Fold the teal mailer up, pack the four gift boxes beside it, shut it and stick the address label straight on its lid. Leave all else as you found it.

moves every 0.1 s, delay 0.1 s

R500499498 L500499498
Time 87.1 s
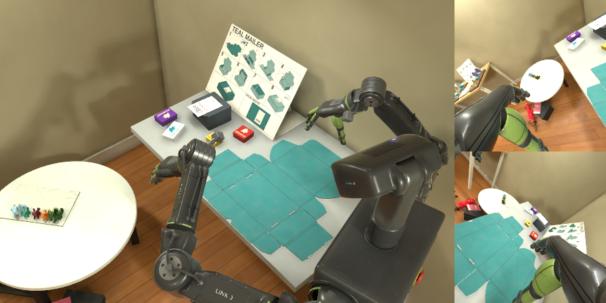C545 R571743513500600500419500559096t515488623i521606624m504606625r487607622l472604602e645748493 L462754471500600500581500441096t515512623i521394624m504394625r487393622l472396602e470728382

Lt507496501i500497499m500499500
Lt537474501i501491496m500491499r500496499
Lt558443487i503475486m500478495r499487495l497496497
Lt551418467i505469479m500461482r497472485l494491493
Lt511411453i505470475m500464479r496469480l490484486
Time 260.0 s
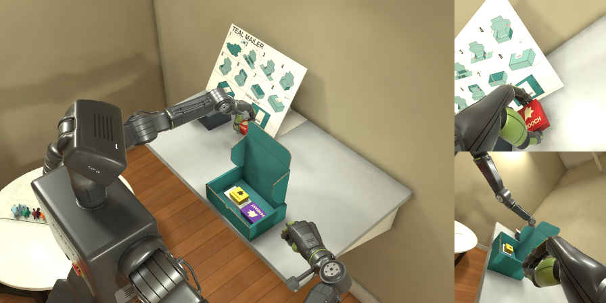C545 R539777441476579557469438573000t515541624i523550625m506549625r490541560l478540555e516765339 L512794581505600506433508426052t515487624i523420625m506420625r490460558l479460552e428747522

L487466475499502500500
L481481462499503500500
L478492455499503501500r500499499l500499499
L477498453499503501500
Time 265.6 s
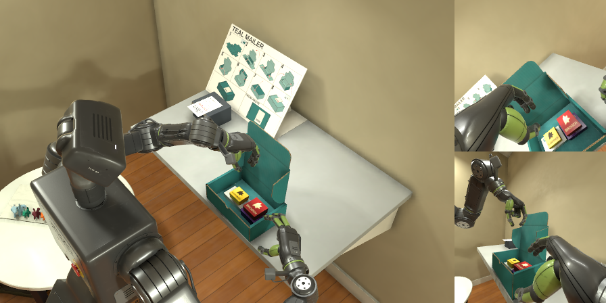C545 R524781448446554565531442575075t515502624i524591625m506592625r491540566l478539559e505772335 L509752491511599507415513448027t515474624i524432625m506432625r490459566l479461560e434750516

R486502506498507517500e494500494 L511463516e505463512
R487501506499507517500e493502495 L519467518500501499500e509468505
R487501506499507517500 L524471519
R487501506499507516500 L526476520
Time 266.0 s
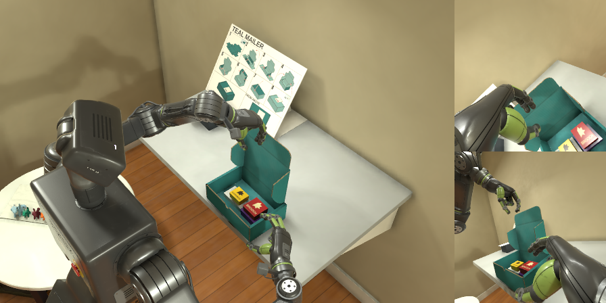C545 R518782451441539570556457571075t515502624i524591625m506592625r491540566l478539559e501773332 L517736499512599507414513451029t515475624i524431626m506431626r490459566l479461560e438734520

R487500506499507516500 L525485520
R488500507499507517500 L521497519
R488500507499507517500 L515511514
R487502508499507516500 L508521508
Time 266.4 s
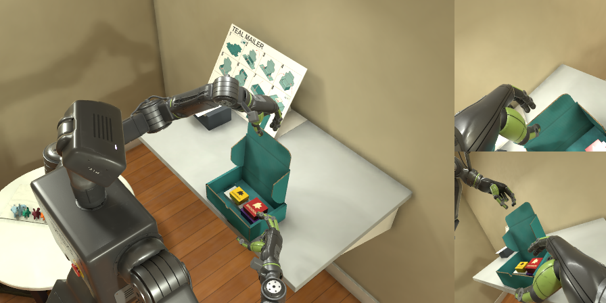C545 R513782454440527576570472565075t515502624i524591625m506592625r491540566l478539559e499774331 L527733506512599507414513451029t515475624i524431626m506431626r490459566l479461560e441730518

R486509514499505513500 L502523503
R487514518499504509500 L499519501
R492510513499502505500 L498511500
hold
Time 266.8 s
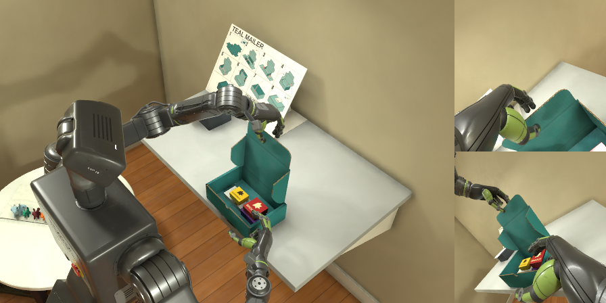C545 R508786460442517580579486560075t515502624i524591625m506592625r491540566l478539559e498776333 L528742507512599507414514451029t515475624i524431626m506431626r490459566l479461560e440735518

hold
R499499499500500499500
hold
R498499500
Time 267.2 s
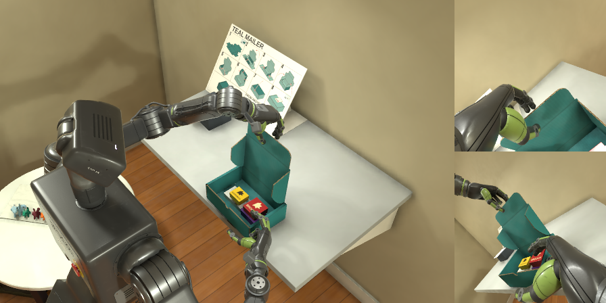C545 R508787460442517580579486560075t515502624i524591625m506592625r491540566l478539559e498777334 L528742507512599507414514451029t515475624i524431626m506431626r490459566l479461560e440736518

hold
L498500501
hold
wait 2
R499503500 Lt500495500i500506500m500506500
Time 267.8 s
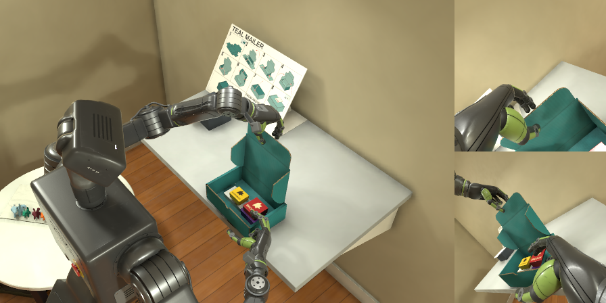C545 R508787460442517580579486560075t515502624i524591625m506592625r491540566l478539559e498777334 L528743507512599507414514451029t515475624i524431626m506431626r490459566l479461560e439736518

R499507500
R499508500 Lt500495500i500506500m500506500
R499508500 Lt500496500i500506500m500506500
R499507500 Lt500496500i500506500m500506500
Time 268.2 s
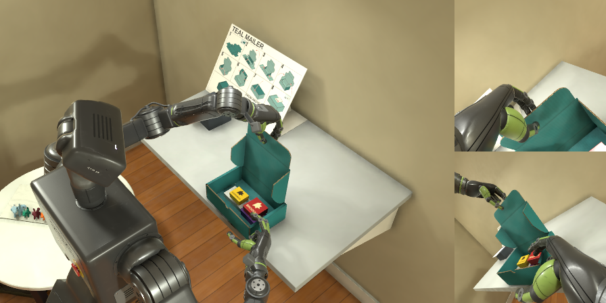C545 R508790460442517580579486560075t515502624i524591625m506592625r491540566l478539559e495779335 L528743507512599507414514451018t515470624i524437626m506437626r490459566l479461560e439736518

R499507499 Lt500496500i500506500m500506500
R499505499500501500500 Lt500496500i500506499m500506499
Lt500496500i500506500m500506500
R500501500m498499500 Lt500495500i500506500m500506500
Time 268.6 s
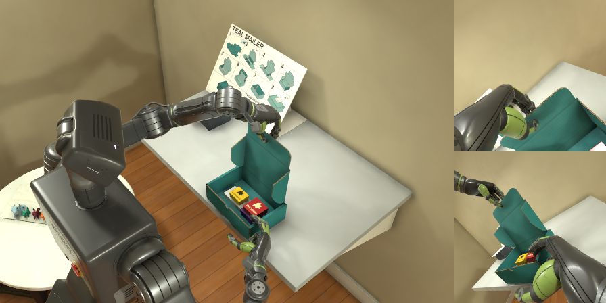C545 R508792460443517580579485560076t515502624i524591625m508593625r491540566l478539559e492781336 L528742507512599507414514451006t515466624i524445625m506445625r490459566l479461560e439736518

R500501500m497498500 Lt500495500m500504500
Lt500499499i499502499m500501499
Lt500493497i498505498m499503498r500500499l500500499
Rm497498501 Lt501486495i498508497m499506497r500500497l501500497
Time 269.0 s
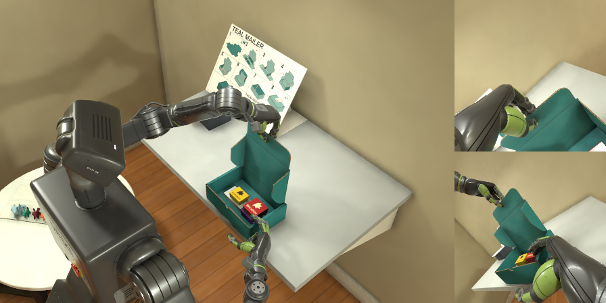C545 R508792460443517580579485560075t515502624i524591625m508592625r491540566l478539559e492781336 L528742507512599507414514451001t515464625i524448626m506449625r490459566l479461560e439736518

Lt502482494i498509496m499507496
Rm496498501 L498499500501500499500r500500497l501499497
Rm496498500 L495499497504500494500i497510496m500507496r500500497l501500497
R499503499 L491500494507501488500t501484494
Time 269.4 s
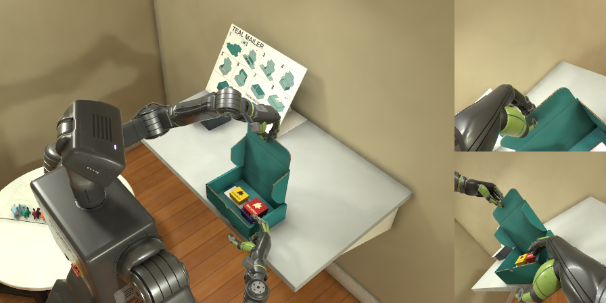C545 R508792460443517580579485559075t515502624i524591625m507592626r491540566l478539559e492781336 L528743507514599508414516451000t516462624i524448626m506450625r490459563l479461556e439736518

L489501492508502485500r500500497l500500498
R499504500 L489502493508502485500r500500497l500500498
L491503493508502486500
R500505500m496497500 L492504494508502486500r500499497l500499498e479516505
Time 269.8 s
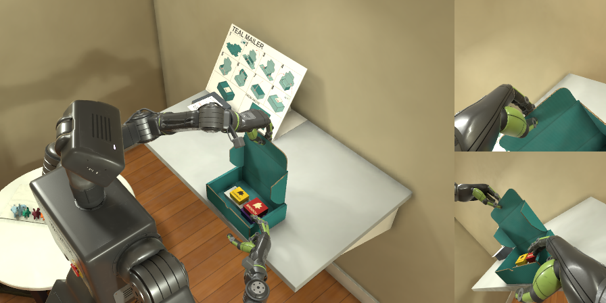C545 R508792460443517580579484560075t515502624i524591625m507592625r491540566l478539559e491782336 L524743505535592519420540456000t516462624i523448626m507450625r491460559l479461553e431744521

L492506495508502485500e477517504
R499506499 L493507496508502485500
L495509496508502485500r499499499l500499499
R500506500m495497500 L496510497508502485500
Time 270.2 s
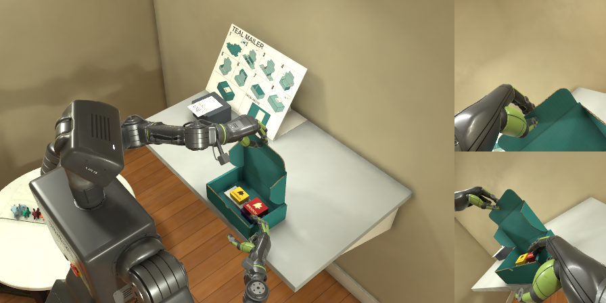C545 R508792460443517580579484559076t515502624i524591625m507593625r491540566l478539559e490782337 L522743503555578528430562464000t516462624i524447626m507450625r491459557l479460552e422751522

Rm495496500 L497514498508503485500
L499518500508503484500t501486495r500498499l500499500
L502521502507503484500
Rm494495499 L504524504507504485500i497514495m498509496
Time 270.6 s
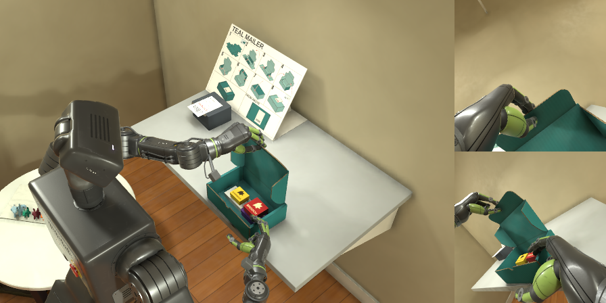C545 R508792460443517580579483559076t515502624i524591625m507593625r491540566l478539559e490782337 L520745502574558534447581475000t515460623i524446626m507449625r490457556l478458551e413761520

L506526506507504485500e480524486
Rm494495500 L508527508507503484500e485525482
L510528509507503484500e490526478
L511530509507504485500e495522479
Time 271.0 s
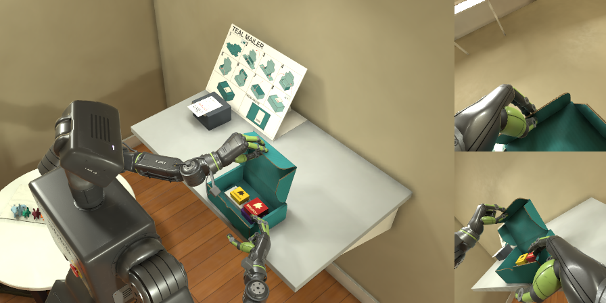C545 R508792460443517580579483559075t515502624i524591625m507593625r491540566l478539559e490783337 L523753504587535536468594486000t515461624i524448626m506449625r490456556l478458551e404772514

L510528509505504488500i497511496
Rm494495500 L509523507503503492500
L506515505501502497500t503483494i498509496
Rm494494500
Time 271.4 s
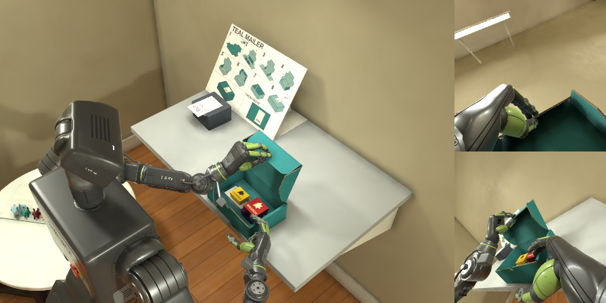C545 R508792460443517580579483559075t515502624i524591625m507592625r491540566l478539559e490783337 L527760507593516534485599494000t514463624i523449626m506448625r490456556l478458551e405777508

hold
Rm494495501
hold
hold
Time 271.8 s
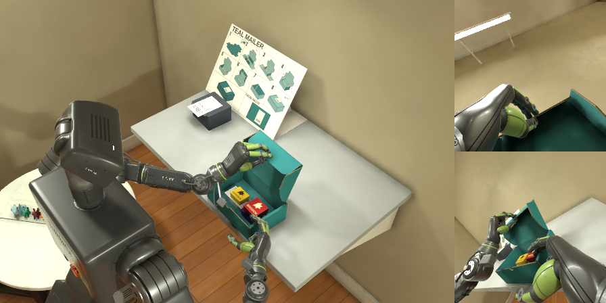C545 R508792460443517580579483559075t515502624i524591625m506592625r491540566l478539559e490783337 L527761507593516533485599495000t515463624i524449626m506447626r490456556l478458551e405777508

hold
L500495495496498508500t501492497i499505498m500505497
L500484490494495514500t499500500i500501500m500501500
Rm495495500 L505481488493494515500t500502500i500498500m500497500
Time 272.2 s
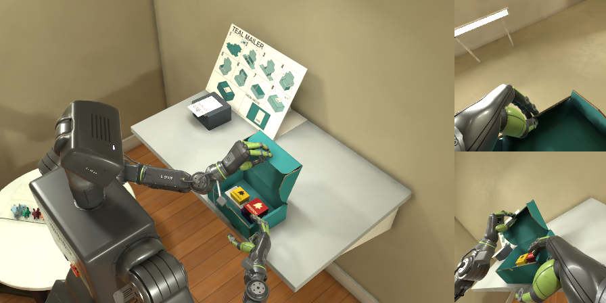C545 R508792460443517580579483559075t515502624i524591625m506592626r491540566l478539559e490783337 L527758506591523535479597491000t514463624i524449626m506448625r490456556l478458551e405778508

L512483490493493516500t501504500i500495500m500495501
R500507499 L515484492493492516500t501510500i500486499m500488500r500501502l500501501
L514485493492492516500t501521500i500476499m500482500r500502505l501502505e536483503
Rm495495499 L509488495492495517500t501534499i500469500m500471500r500502504l500501503
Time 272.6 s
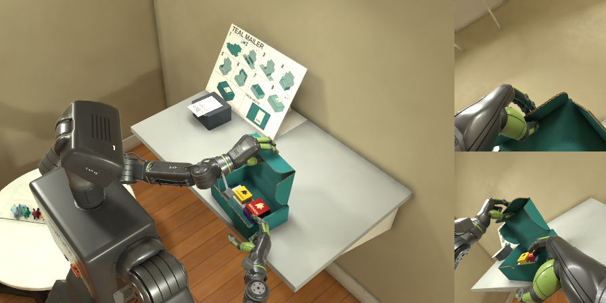C545 R508792460443517580579483559075t515502624i524591625m506592626r491540566l478539559e490783337 L531752502579547541459589478016t515471625i525440625m506440625r490457557l478459552e414776506

L504491499492498517500t500537499i499467501m500468501r500502506l501501505
L501493501491499516500t500525499i499473500m500474501r500501505l500501504
L500494502490499516500t500511499m500481499r500501505
L500495501490500516500t500501500r500500502l500501502
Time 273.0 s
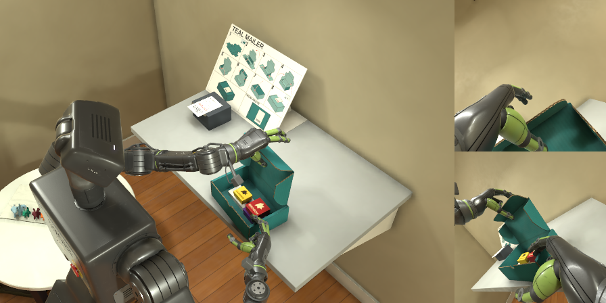C545 R508792460443517580579483559075t515502624i524591625m506591625r491540566l478539559e490783337 L532750501563569536440572466091t515509624i524400626m506405627r490460564l478461558e425768509

Rm495496500 L500496501491500516500r500500501
L499498500491500516500r500500501l501500501e517480504
L498500500490500516500
L497501500490500516500
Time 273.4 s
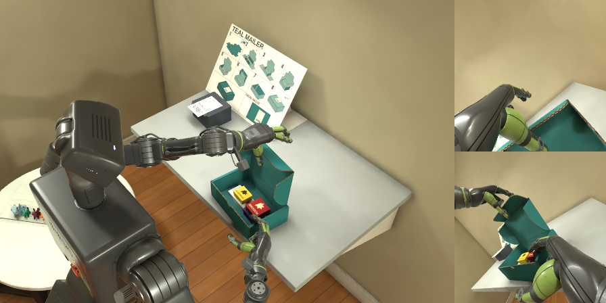C545 R508792460443517580579483559075t515502624i524591625m506591625r491540566l478539559e490783337 L531749500543587525424550457096t515508624i524398625m506397625r490460566l479461559e433760510

Rm495497500 L498502500491500516500
Rm495497501 L499501500491500516500e516480500
L499501500491500515500e513475504
R499506499m494497501 L499500501495499509500
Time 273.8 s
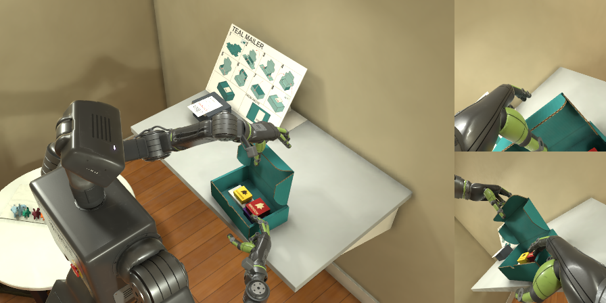C545 R508792460443517580579483559075t515502624i524591625m507592625r491540566l478539559e490783337 L530751499520597511415523453096t515509624i524398625m506397625r490460566l479461559e440753510

hold
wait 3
Rm494496499
L500500501
hold
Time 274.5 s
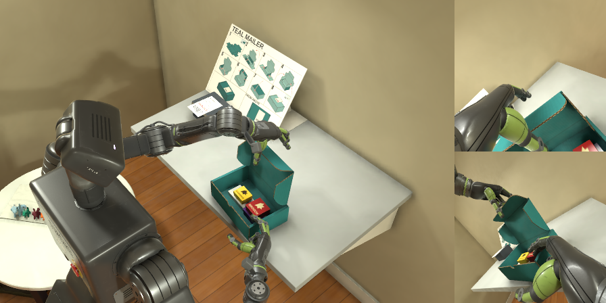C545 R508792460443517580579483559075t515502624i524591625m506592626r491540566l478539559e490783337 L530751499515598509414518451096t515509624i524398625m506397625r490460566l479461559e442748510

L500500501
hold
hold
L501504498497504506500e502490504
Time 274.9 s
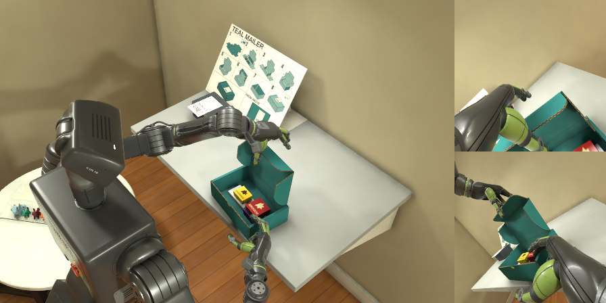C545 R508792460443517580579483559075t515502624i524591625m506592625r491540566l478539559e490783337 L530751500515598509414518451096t515509624i524398625m506397625r490460566l479461559e442749510

L502510496493507511500e505483505
L500512496492506513500e506486501
Re506495498 L496512494493504513500e506487500
L488508491494502511500e500487506
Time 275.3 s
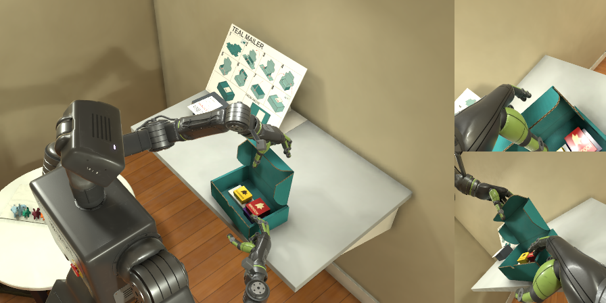C545 R508792460443517580579483559075t515502624i524591625m506592625r491540566l478539559e490783337 L530756497499600500409499458096t515509624i524398625m506397625r490460566l479461559e444744511

L479505488496501508500e493487512
L473502485497500505500e488488515
Rm494497501 L471501483498500503500e487494513
L471504482498500503500e489503508
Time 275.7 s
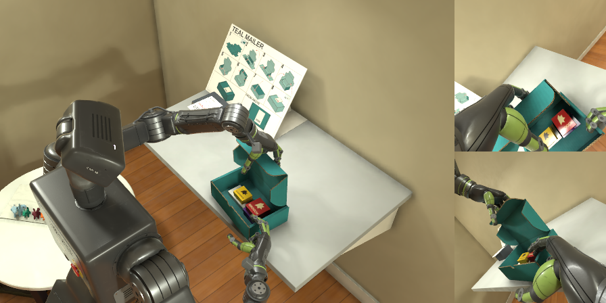C545 R508792460443517580579483559075t515502624i524591625m506592625r491540566l478539559e491782337 L520758491488599494410487459096t515509624i524397625m506397625r490460566l479461559e441738516

L472507482498500504500
L475510484498500504500i500503500
Rm494496500 L479511487498500504500i500504501m500501500e493504504
L488507492e495499504
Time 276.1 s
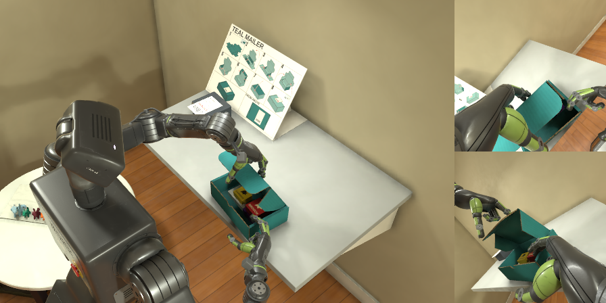C545 R508792460443517580579483559075t515502624i524591625m506592626r491540566l478539559e491782337 L509762484484598492410482460096t515508624i523396625m506397625r490460566l479461559e437741518

L496502497i500504501m500502500
L499500500i500505501
hold
Li501505502
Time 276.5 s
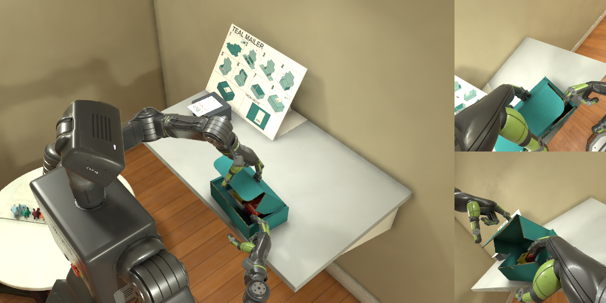C545 R508792460443517580579483559075t515502624i524591625m506592626r491540566l478539559e491782337 L507763483482598492411481460096t515508624i523397625m506398625r490460566l479461559e436740519

Lt500494500i500504501m500507500
Rm494496499 L500499501t500488500i500503501m500513500
L502500501t500488500i500501500m500513500
L502500501t500489499m500498500
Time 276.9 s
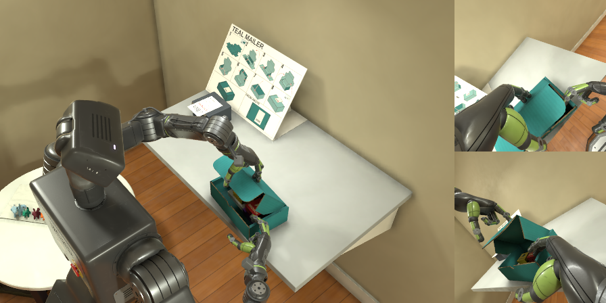C545 R508792460443517580579483559075t515502624i524591625m506592625r491540566l478539559e491782337 L507763483482598491411480460083t515500625i524399625m506404625r490460566l479461559e436740519

L502500501t500488500i500499500
L502500501t500486500
L502500502t500486500
L502500502t500489500
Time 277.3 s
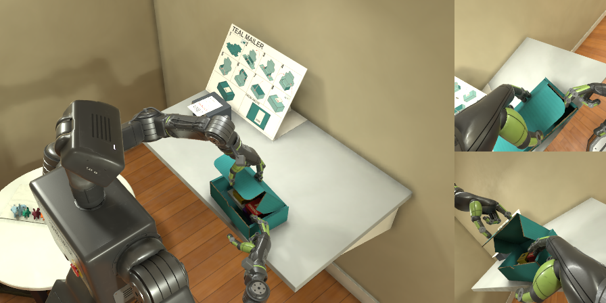C545 R508792460443517580579483559075t515502624i524591625m506592625r491540566l478539559e491782337 L508763483482598492411481460071t515485624i524397625m506401625r490460566l479461559e436740519

L503501502t500499500i500502501m500503501
L503501502t500499499i500504501m500505500r500500498l500500499
Rm494496501 L502501501t500498499i500506501m500506500r500500497l500500498
L502500501
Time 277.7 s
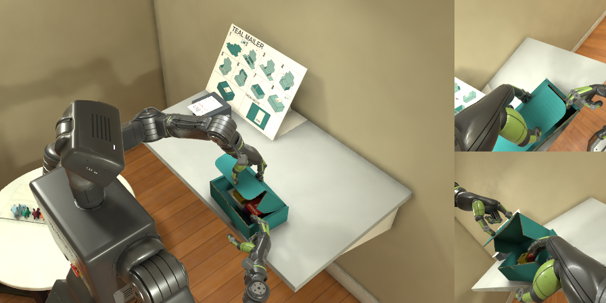C545 R508792460443517580579483559075t515502624i524591625m506592625r491540566l478539559e491782337 L509764484482598492411480460064t515481624i523401626m506404625r490460565l479461559e437740518

L502500501l500499498
L502500502i500500499m500501500r500499499
L502500502t500498500i500499499
L502500502i500498499
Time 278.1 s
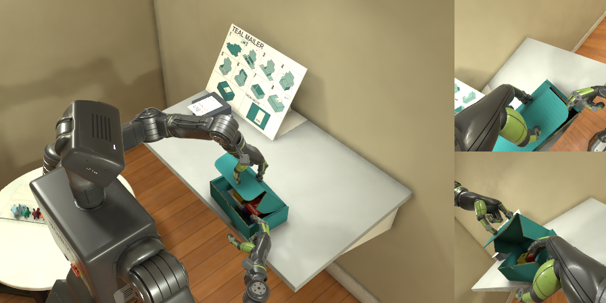C545 R508792460443517580579483559075t515502624i524591625m506592626r491540566l478539559e491782337 L511764484482598491411480460057t515479624i523406628m506407625r490459563l479460557e437740518

L502501502m500501501r500500499
L502501502t500497500
L502501502500499499500i501497498m500501500
L502502502502499496500
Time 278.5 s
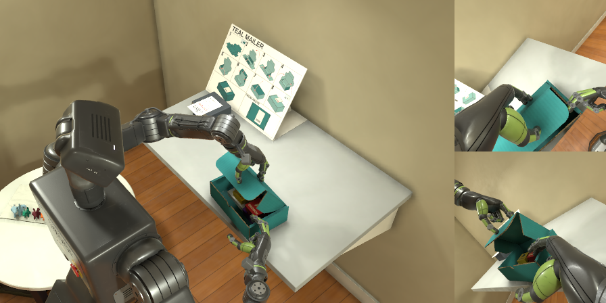C545 R508792460443517580579483559075t515502624i524591625m506592626r491540566l478539559e491782337 L512764485483598491411481460056t515479624i523407628m506408626r490459562l479460557e438740518

L501503501504500493500i501498498
Rm494495499 L500504501505500489500m500501500
L500505501507500486500
L500505501507500485500t501496499i500500499m500502500
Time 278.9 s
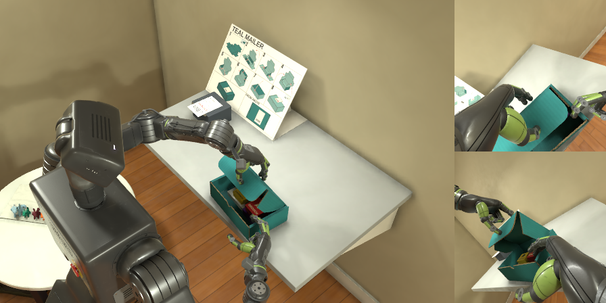C545 R508792460443517580579483559075t515502624i524591625m506592625r491540566l478539559e491782337 L513765486495600498409495458055t515478624i524407626m506409625r490459562l479460557e435742519

L500505500507500485500m500502500
L499504500505500490500i500502500m500502500
Lt501497500m500502500
L501501500500500499500t501497500
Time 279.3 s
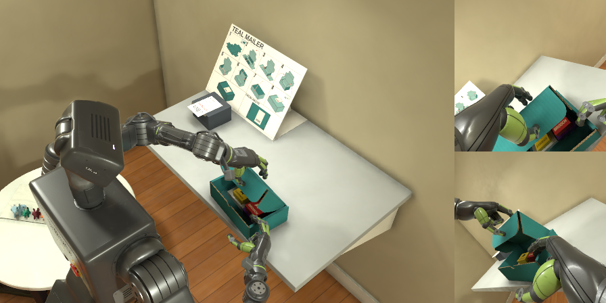C545 R508792460443517580579483559075t515502624i524591625m506592625r491540566l478539559e491782337 L513767486513599506410514459051t515475623i524407626m506411625r490459562l479460557e430746521

Li500501500
Lt501497500i500501500m500501500
R500500500500500500500m495496500 L500500500i500501500m500501500
Rm495496501 Lt501497500i500501500
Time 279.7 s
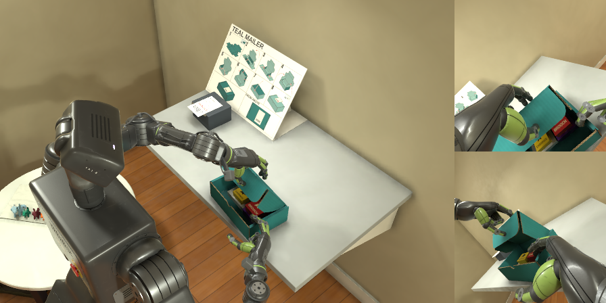C545 R508792460443517580578482559075t515502624i524591625m506592625r491540566l478539559e491782337 L513767486513599506410514459049t514474623i524408626m506412625r490459562l479460557e429747521

Li500502500m500502500
Lt502497500
Rm497498500
R499502500m498498500 Lt502497500i500501500m500501500
R499503500498500502500 L500500500501500499500t502497500i500501500m500501500
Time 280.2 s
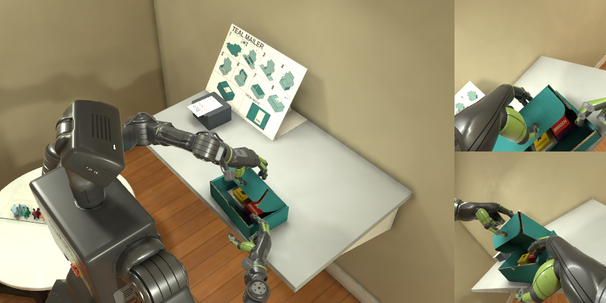C545 R508791460443517581578481559074t515502624i524591625m504591626r491540566l478539559e490782337 L513767486513599506410514459046t514473623i524410626m506414625r490459562l479460557e429746521

R499508499497500504500 L499503500504500493500i500501500m500502500
R499511498496500505500m499499500 L499505500506500487500t502497500i500502500
R499510499496500504500 L498506499507500484500t501497500
Rm496497500 L498506500506500485500t501497500i500502500m500501500
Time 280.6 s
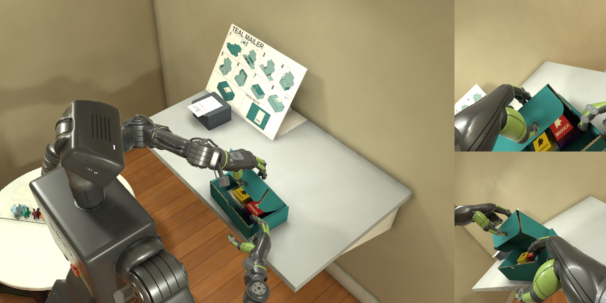C545 R508792460443517580579485560076t515502624i524591625m508593625r491540566l478539559e491782337 L514767486525596512413528460042t514471623i524412626m506416625r490459562l479460557e427749521

L500504500504500490500t501497500m500502500
Rm494495500 Li500502500
L501502500501500499500t501497500
R500507499m493495500 Lt501497499m500503499
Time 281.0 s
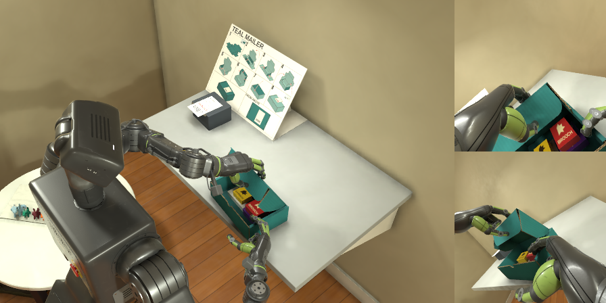C545 R508793460443517580579485560076t515502624i524591625m509593625r491540566l478539559e492782337 L514768486537592517417540462039t515469624i524414626m506417625r490459562l479460557e422753521

Rm493494500 Lt501497499i500502499
hold
R500505500m492494500 Li500502500
R499498500m492494500 Lt501496499
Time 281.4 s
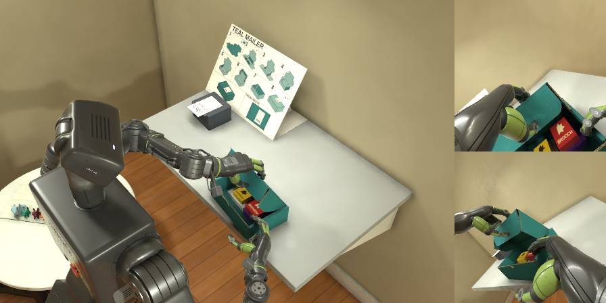C545 R508793460443517580579485560075t515502624i524591625m509593625r491540566l478539559e492782337 L514769486537591517417541462038t515468623i524415625m506417625r490459562l479460557e422753521

R500491497m492494500
R506492490
R513495482498499501500m496496500
R524499479496498499500m499498500
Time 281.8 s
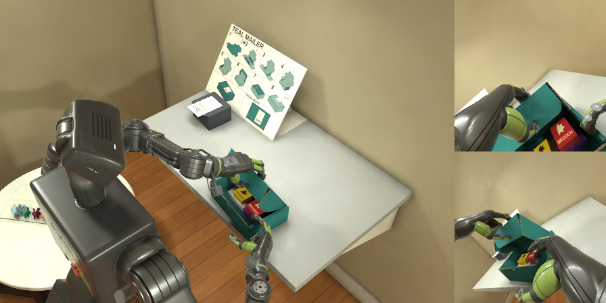C545 R510789458442517580579487560073t515502624i524591625m502588625r491540566l478539559e495778334 L514769486537591517417540462037t515468623i524415626m506417625r490459562l479460557e422753521

R533503484493496497500m499500500
R535503499491493494500m503503500
R534504512489491492500m504504500e545476519
R534505517488491492500m505504500 L499500501
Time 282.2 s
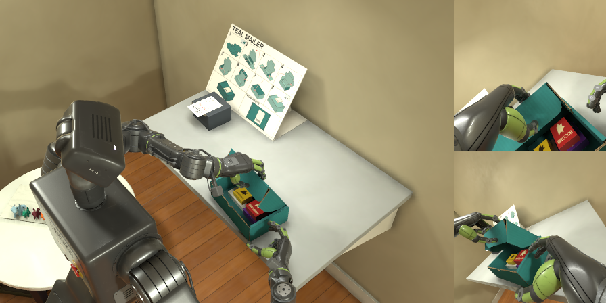C545 R524791453438530572573489567073t515502624i524591625m502589625r491540566l478539559e504771333 L514769486537591517417540462037t515468623i524415626m506417625r490459562l479460557e422753521

R535505517487492491500
R534504517487492491500m502501500
R534503518487491491500
R533504518488491491500
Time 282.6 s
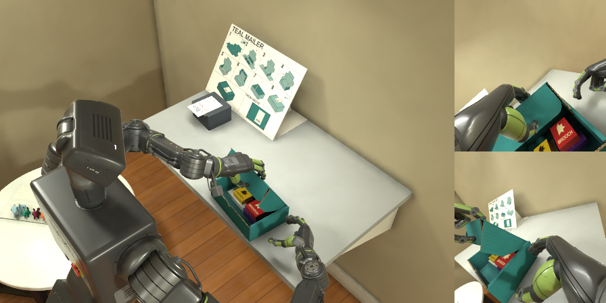C545 R542795461434552554561495579075t515502624i524591625m506592625r491540566l478539559e523762350 L514769486537591517417540462037t515468623i524415626m506417625r490459562l479460557e422753521

R530504520488492491500
R515506525490494492500
R498507529493496494500
R482509530497498497500
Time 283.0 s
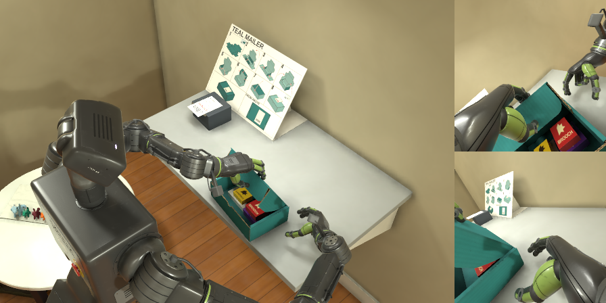C545 R550798469435565540553501585075t515502624i524591625m506592625r491540566l478539559e529759364 L514769486537591517417540462037t515468623i524415626m506417625r490459562l479460557e422753521

R474507527e499504516
R474505513
R480501501 L498501499501500498500
R489499497 L493508496505500493500
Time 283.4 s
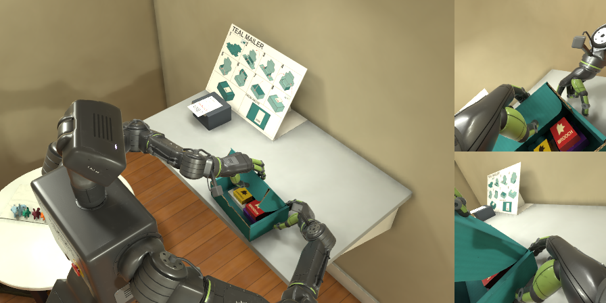C545 R541801477436567538552501585075t515502624i524591625m506592625r491540566l478539559e529760370 L514769486537591517417541462037t515468623i524415626m506417625r490459562l479460557e422753521

L488515493508500487500
L486519492510500485500e479521495
L487521492510500485500e479520494
L489521493510500484500
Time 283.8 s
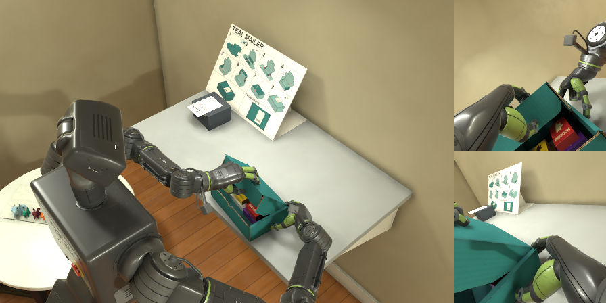C545 R539801477436567538553501585075t515502624i524593625m506592625r491540566l478539559e528760369 L510774484553580528427560468036t515467623i524415626m506417625r490459562l479460557e416760520

Ri500499501 L490522494510501484500i500502500
L491523495511501485500t500498500
R499499500i500498501 L492521495510500486500
L495513497505500492500
